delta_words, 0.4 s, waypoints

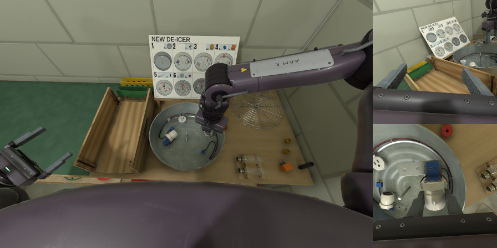R 98 525 279, 6 100 6, 88 -2 -47, 38. L -425 416 176, 60 7 80, 74 34 -58, 110. Base. Camera 683, 0 86 51, 100 0 0

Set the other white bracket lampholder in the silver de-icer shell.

R left 38 down 42 near 6 tipaway 2 cw 16 close 38 L right 1 tipaway 0 B500500500
